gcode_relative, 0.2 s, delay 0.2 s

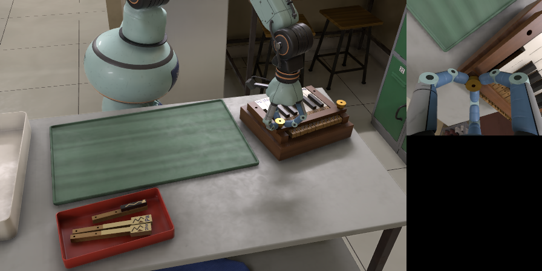R 376 -435 89, 0 -1 -100, 70 72 0, 22, tips 0 -20 132, 15 9 132, -16 10 132. Base. Camera 192 -1398 818, -2 78 -63, 100 4 1

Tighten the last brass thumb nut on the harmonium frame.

G91 G1 X-0.1 Y-1.3 Z-0.3 A0.1 B-0.4 C-21.8 S6.0
